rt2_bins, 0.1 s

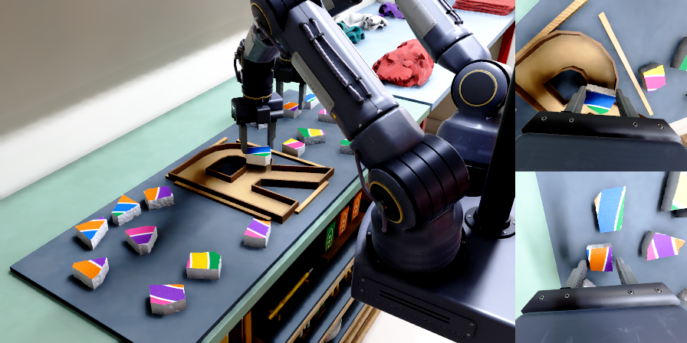R 585 -341 50, 0 0 -100, -100 -10 0, 55. L 509 -56 67, 0 0 -100, -61 -79 0, 55. Base. Camera -104 866 675, 47 -71 -52, -83 -55 -1

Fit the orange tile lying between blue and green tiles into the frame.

0 128 128 126 128 128 128 128 128 128 126 128 128 128 137 128 128 128
